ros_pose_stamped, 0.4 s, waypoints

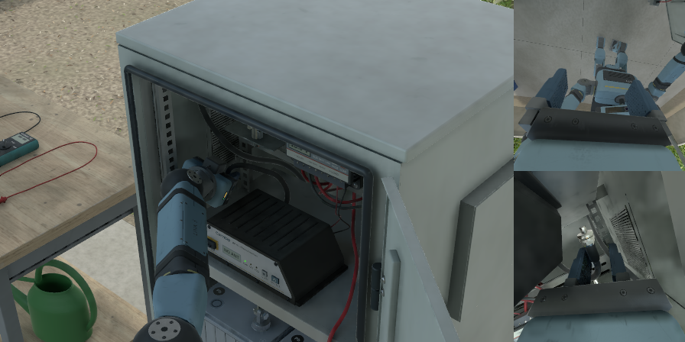R 910 42 100, 87 29 -39, -18 94 28, 31. L 453 237 569, 0 0 -100, 0 -100 0, 94. Camera -56 -971 1020, 61 58 -55, 68 -73 -3
right_pose: {position: {x: 0.9097, y: 0.0423, z: 0.0996}, orientation: {x: -0.003, y: 0.834, z: 0.172, w: 0.524}}
right_gripper: {position: 0.0306}
left_pose: {position: {x: 0.4532, y: 0.2372, z: 0.5687}, orientation: {x: -1.000, y: 0.000, z: 0.000, w: 0.000}}
left_gripper: {position: 0.0940}

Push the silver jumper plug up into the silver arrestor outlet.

right_pose: {position: {x: 0.9085, y: 0.0428, z: 0.0996}, orientation: {x: -0.003, y: 0.835, z: 0.172, w: 0.523}}
right_gripper: {position: 0.0146}
left_pose: {position: {x: 0.4527, y: 0.2375, z: 0.5688}, orientation: {x: -1.000, y: 0.000, z: 0.000, w: 0.000}}
